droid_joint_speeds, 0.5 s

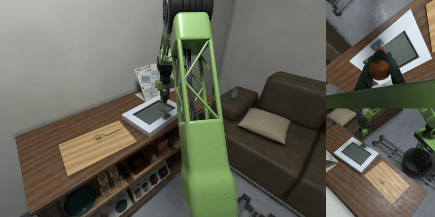R joints 17 35 97 0 48 165, 833 -229 204, 0 0 -100, 3 100 0, 31. Torso joints 598. Camera 21 157 738, 75 -35 -56, -42 -91 0

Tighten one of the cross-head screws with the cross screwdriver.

[0.00, 0.00, 0.00, -0.01, 0.01, -1.34, 0.99, 0.000]
